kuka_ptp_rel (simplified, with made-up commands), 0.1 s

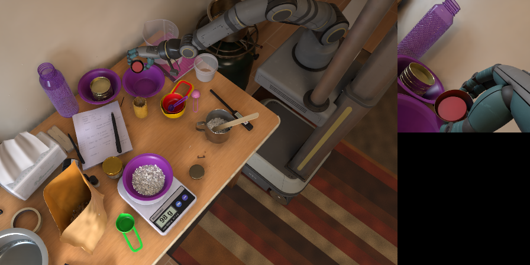R joints -62 49 -16 88 27 -21 -5, 496 470 122, 39 31 -87, 73 48 49, 42, tips 13 9 105, 18 64 105, 3 63 105. Torso joints 502. Camera -147 922 1121, 27 -36 -89, -75 -66 4

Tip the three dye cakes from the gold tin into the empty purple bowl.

PTP_REL {A1 -2.01, A2 0.40, A3 -2.06, A4 0.30, A5 0.50, A6 -0.48, A7 -2.75}
GRIP(27.5)
